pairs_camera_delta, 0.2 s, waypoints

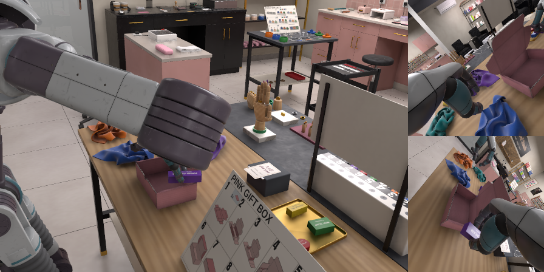R -78 117 1211, 26 86 45, -11 -43 89, 27, tips 22 32 153, 30 79 154, 6 80 154. L -290 -74 1526, 17 87 47, -97 23 -7, 31, tips 21 -32 153, 30 -83 154, 6 -83 154. Base. Camera 794, 3 -90 -44

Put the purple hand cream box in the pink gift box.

R: position x=-25 y=-4 z=+41 rotation rx=+0.6 ry=-12.4 rz=-5.3 grip=-15 thumb thumb_x=+1 thumb_y=+15 thumb_z=-4 index index_x=+0 index_y=-10 index_z=-3 middle middle_x=+0 middle_y=-5 middle_z=-2 | L: position x=+0 y=+0 z=+0 rotation rx=-0.1 ry=+0.0 rz=+0.0 grip=+1 thumb thumb_x=+0 thumb_y=+0 thumb_z=-1 index index_x=+0 index_y=+0 index_z=+0 middle middle_x=+0 middle_y=+1 middle_z=+0 | base forward=+0 left=+0 turn_left=+0.0
